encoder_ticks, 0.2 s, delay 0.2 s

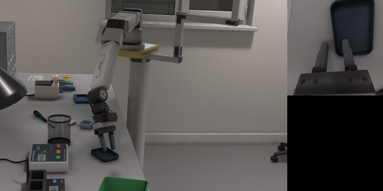R joints -12 86 46 37 33 -74, 730 200 21, 24 39 -89, 85 -53 0, 26. Camera 2176 880 666, -90 -35 -27, -37 93 6
1907,3031,2576,2464,2427,1204,26

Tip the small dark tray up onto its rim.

1907,3034,2571,2462,2429,1206,0
